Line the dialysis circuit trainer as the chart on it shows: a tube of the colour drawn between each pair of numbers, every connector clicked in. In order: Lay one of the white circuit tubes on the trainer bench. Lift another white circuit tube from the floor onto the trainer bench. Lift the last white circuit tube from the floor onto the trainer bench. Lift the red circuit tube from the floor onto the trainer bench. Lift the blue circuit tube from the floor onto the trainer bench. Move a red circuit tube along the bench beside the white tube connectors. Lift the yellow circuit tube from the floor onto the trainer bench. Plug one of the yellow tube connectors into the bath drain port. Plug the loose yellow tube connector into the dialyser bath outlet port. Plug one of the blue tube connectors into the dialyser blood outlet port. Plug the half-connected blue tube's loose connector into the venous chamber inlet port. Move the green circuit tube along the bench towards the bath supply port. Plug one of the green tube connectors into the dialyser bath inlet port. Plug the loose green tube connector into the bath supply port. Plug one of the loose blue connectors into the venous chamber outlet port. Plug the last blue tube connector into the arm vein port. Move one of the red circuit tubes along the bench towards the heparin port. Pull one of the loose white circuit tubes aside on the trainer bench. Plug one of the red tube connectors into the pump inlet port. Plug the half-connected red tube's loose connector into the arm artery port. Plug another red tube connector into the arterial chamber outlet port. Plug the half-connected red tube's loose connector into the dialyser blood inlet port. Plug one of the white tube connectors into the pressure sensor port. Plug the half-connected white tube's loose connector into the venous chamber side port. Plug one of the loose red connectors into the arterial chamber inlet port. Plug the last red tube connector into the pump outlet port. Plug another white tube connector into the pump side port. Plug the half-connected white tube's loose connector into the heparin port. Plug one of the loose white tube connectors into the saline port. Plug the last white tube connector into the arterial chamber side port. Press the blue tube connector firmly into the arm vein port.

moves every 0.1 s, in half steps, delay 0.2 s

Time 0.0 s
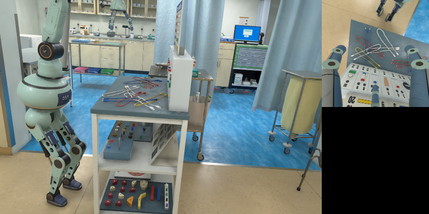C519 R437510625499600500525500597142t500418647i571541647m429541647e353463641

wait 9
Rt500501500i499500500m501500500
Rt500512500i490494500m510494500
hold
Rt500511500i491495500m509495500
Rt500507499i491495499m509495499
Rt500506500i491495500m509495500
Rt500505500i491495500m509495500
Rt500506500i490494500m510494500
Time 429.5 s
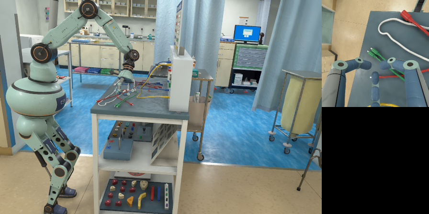C519 R448604590482582446525557578020t500482632i516509632m484509632e399489621

R498506496500500500500
hold
hold
R500484500
R500468503
R499450509500496500500
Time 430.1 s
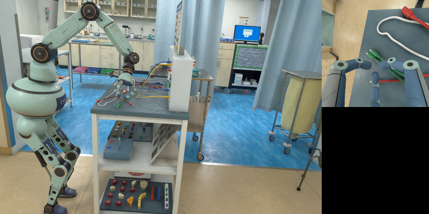C519 R448606589482582446526557578020t500482632i516509632m484509632e400490621

R501448513500492500500
R497490508500492500500
R496542499500492500500
R497554493
R499538492
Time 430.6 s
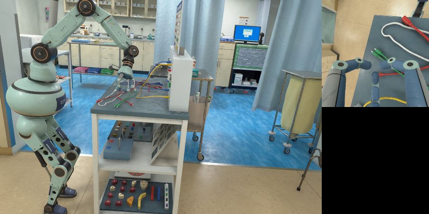C519 R447599591485582445522557579020t500482632i516509632m484509632e396487622

R498518496500498500500
R498506499
hold
hold
Rt500508504i492496502m508496502
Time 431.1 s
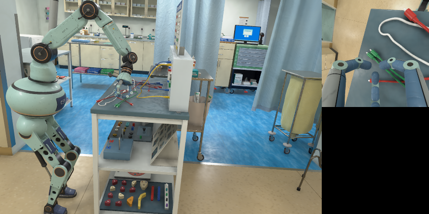C519 R447606590486582444520557579020t500482632i516509632m484509632e399489622

hold
Ri492496502m508496502
Rt500502502i497498503m503498503
Rt500500502i500500504m500500504
Ri502501504m498501504
Rt500499502i503502505m497502505
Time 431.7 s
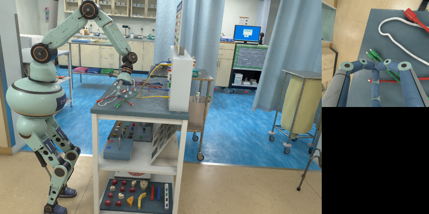C519 R447606590486582444520557579005t500489637i509505637m491505637e399489621

Ri503502505m497502505
Ri503502505m497502505
Rt500500501i504502504m496502504
Rt500499502i504502504m496502504
Rt500498503
R498500499t500496504
R493502500t500495504
R486506500500502500500t500495504
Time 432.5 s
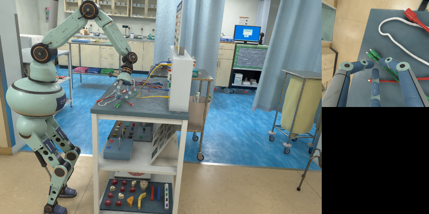C519 R447606590486582444520557579018t500487642i516509647m484510647e399489621

R478512499
R477516498500502500500
R484520498500502500500
R491520499
R496516499
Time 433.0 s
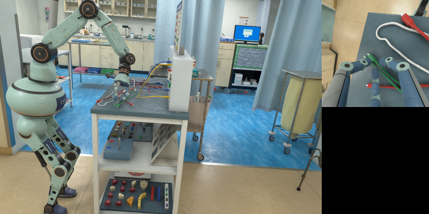C519 R443609589486582445521557579022t500481647i517510647m483510647e399489621

R499512502
R499506502
R496502502
R490500503
R488500504
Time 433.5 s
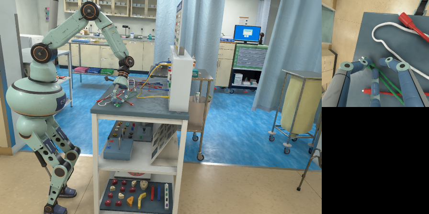C519 R442612589485582445521557579022t500481647i517510647m483509647e400490622

R485500504
R482502504
R478500507
R478500507
R482500504
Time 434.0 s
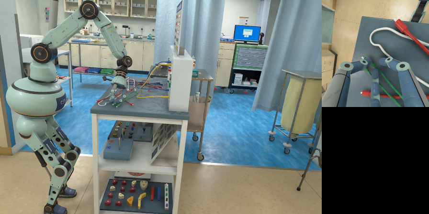C519 R438612590485582445521557579022t500481647i517510647m483508647e398488622

R488500504
R494494501
R500486500500502500500
R507478500500508500500
R513474502500514500500
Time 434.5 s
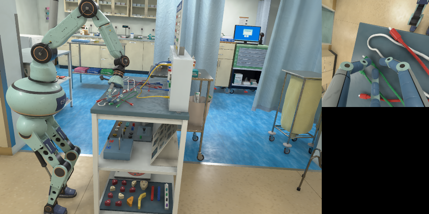C519 R434611591485582445521557579022t500481647i517510647m483509647e396486622

R522476503502520501500
R526482501502520501500
R523490502499514502500
R518496503499510502500
R510498503
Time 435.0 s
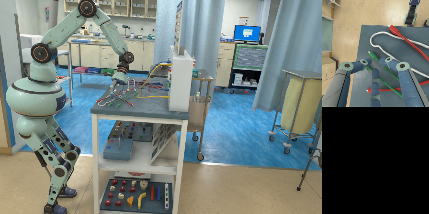C519 R439605592477582448532557576022t500481647i517510647m484509647e397487622

hold
hold
hold
R496502495t500488496i499500486m501500486
R491504489t500488490
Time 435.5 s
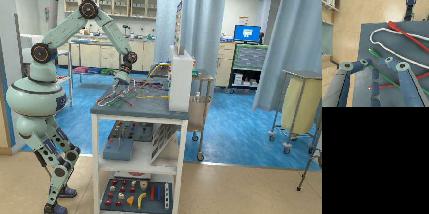C519 R441605592475582448534557574022t500481647i517510647m484509647e398488622

R485508480498498499500t500489487
R481512474500496497500t500496490i502501496m498501496
R482520477500494500500t500502495
R485526480500494500500
R489528487500496500500t500504499
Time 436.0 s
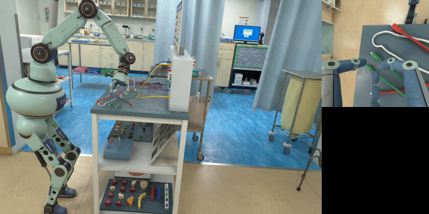C519 R437607588477582448533557575028t500470634i515509633m485509633e398488620

R493526493t500506499
R498524496500498500500t500506500
R500520497t500507500
R500516500t500502500i498499499m502499499
R499512502t500505497i492495495m508495495
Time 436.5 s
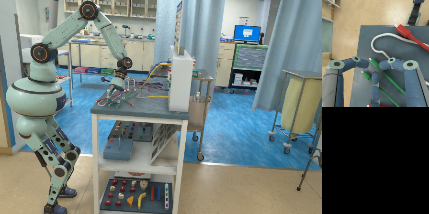C519 R435614585478582447531558576024t500477633i516509633m484509633e400491619

R500508500t500501499i498500499m503499498
Rt500502501i502503502m498501501
Rt500500502i505506504
Ri505506504
Ri505507504
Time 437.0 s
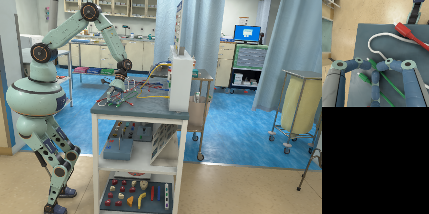C519 R435616585478582447530557576016t500481632i513505630m487508631e401491619

Rt500506499i498502503m504498500
R499506502i498501502
Rt500505500i497500502
Rt500504500i496500501m504498500
R500506500t500499500m504498500
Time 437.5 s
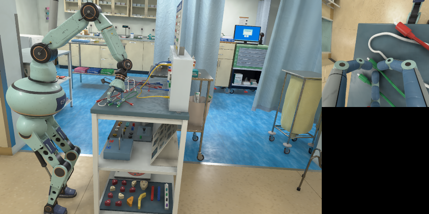C519 R435616586478582447531557576011t500486632i512504631m488507632e401491619

Ri498502501m504498500
R500508500t500501500i498502500m501499499
Rt500505498i494500497m505497496
R501504498m506497495
R501498498i495501498m504498497
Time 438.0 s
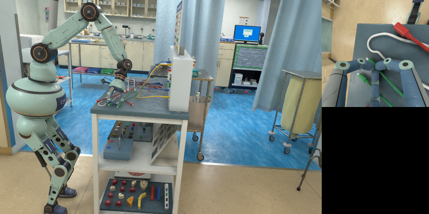C519 R435616586478582447531557576008t500486632i511503632m490505633e401492619

R501488498i494500497m505497496
R503478500t500503499m506497496
R504470501t500503499i493499496m507496495
R508464503i492498495m508496494
R512462504t500504498i491498495m509495493
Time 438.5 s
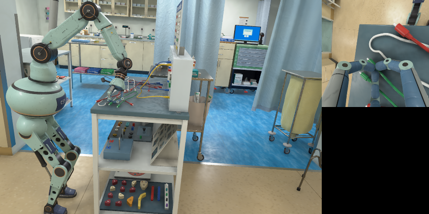C519 R435613586478582447531557576006t500490631i511503632m490505633e399489619

R514468505i490497494m510495493
R512478504
R506490502t500503499
Ri490498494m511495493
Ri489498494
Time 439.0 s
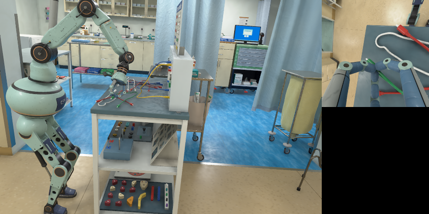C519 R438604587479582447531557576003t500493630i510502632m490504633e396486619

Rm511495492
hold
R502494501t500503498i489497493m512495492
R503482502
R509472504500504497500
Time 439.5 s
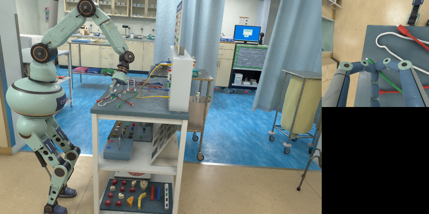C519 R438604587478582447531558576003t500493630i510502632m490504633e396486620

R517468507500510490500t500504498i488497493
R524468512500518483500
R525476513501528474500
R528482512500536468500m512495491
R526486511502540467500t500505497i487496491m513494490
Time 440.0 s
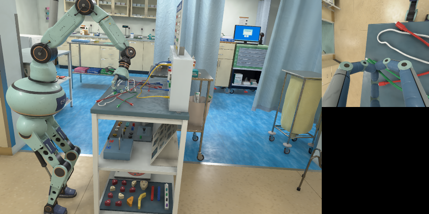C519 R442598589480583448540555573002t500493630i510502633m490504634e393483620

R526488511503542465500i486496491m514494489
R525490510504542466500t500506496i485495490m515493488
R522492511506542467500
R523494509506542467500i485495489
R523496509508542469500
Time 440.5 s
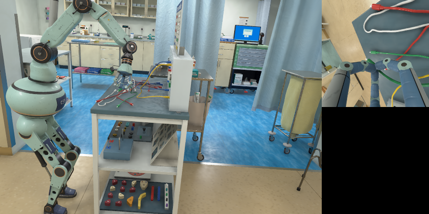C519 R450594592490589456581533549002t500494630i510502633m490504634e390480619

R523496509508544469500
R520496509509544470500
R519496508511544471500
R519496508511544474500
R521498508511546474500
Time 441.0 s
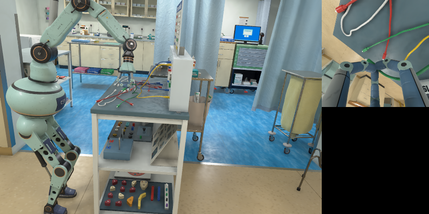C519 R456593595500594465599504512002t500494630i510502633m490504634e388479618

R521498508514546473500
R518498506515544476500
R517498507515544476500
R519500508515544476500
R519500508517546476500
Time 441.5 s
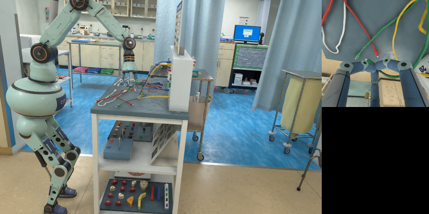C519 R461592597509596473595484473002t500494630i510501633m490504634e387478617

R518500506519546479500
R518498506521546481500
R518500506521546481500
R517500507521546481500
R517500507522546483500
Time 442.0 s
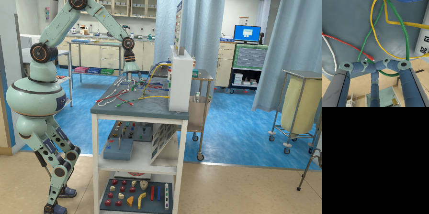C519 R467592600520597484566474429002t500494630i510501633m490504634e386478615

R518500506523544485500
R519500504523544485500
R517500504525546486500
R517502507526546487500
R518502506526544487500
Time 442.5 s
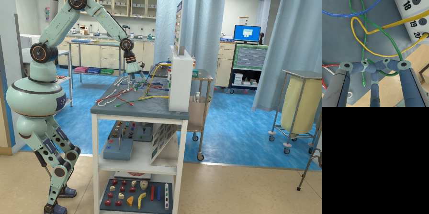C519 R472592602529595493526485405002t500494630i510501633m490504634e386478614

R519502504528544488500
R518502506530544489500
R518502506529544491500
R518502506530542492500
R521502505532542493500
